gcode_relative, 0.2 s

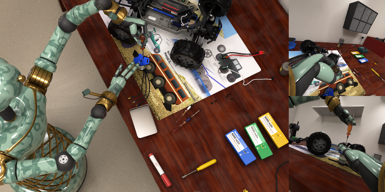R 334 321 775, -21 70 -69, 58 65 48, 25, tips 46 87 63, 22 120 81, 4 129 86. L 413 388 963, 48 -68 -55, -74 -65 15, 0, tips 13 -35 103, 15 -42 104, 6 -39 52. Camera 682 -334 2443, -13 34 -93, 95 31 -2

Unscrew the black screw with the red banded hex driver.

T1 G91 G1 X0.0 Y0.0 Z0.0 A0.0 B0.0 C0.0 S23.6
T2 G91 G1 X-1.4 Y-1.0 Z0.1 A-0.1 B0.0 C-8.6 S0.0
T2 M100 (thumb) 0.0 -1.9 -1.0
T2 M100 (index) 0.3 2.1 -1.1
